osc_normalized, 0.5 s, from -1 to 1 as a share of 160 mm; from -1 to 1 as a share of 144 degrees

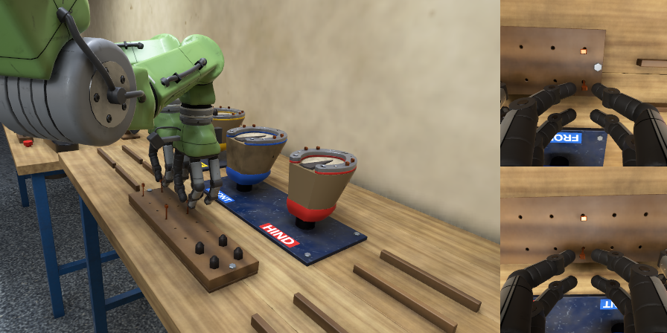R 363 29 57, 0 0 -100, 0 100 0, 17, tips 18 -17 146, 18 17 147, -18 17 147, -18 -16 147. L 364 150 56, 0 0 -100, 0 100 0, 17, tips 18 16 147, 18 -17 146, -18 -17 147, -18 16 146. Base. Camera 58 -527 346, 58 74 -33, 80 -60 6

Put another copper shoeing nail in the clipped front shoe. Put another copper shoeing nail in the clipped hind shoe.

[0.005, -0.004, -0.003, -0.001, -0.003, 0.003, 0.98, 0.000, 0.033, 0.000, 0.000, -0.042, 0.000, 0.000, -0.043, 0.000, 0.000, 0.050, 0.001, -0.006, 0.001, -0.007, 0.000, 0.000, 0.000, 0.99, 0.000, -0.047, 0.000, 0.000, 0.037, 0.000, 0.000, 0.054, 0.001, 0.000, -0.030, 0.000, 0.000, 0.000, 0.000]
